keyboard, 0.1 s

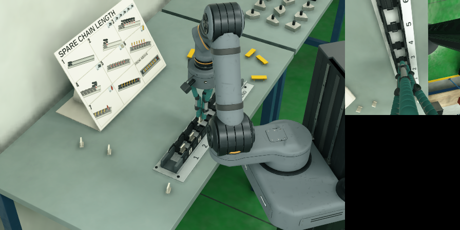R 93 1201 1341, -1 100 -2, 100 1 3, 6. Base. Camera 1272, 0 67 74, 100 0 0

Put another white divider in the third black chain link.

> f7 x6
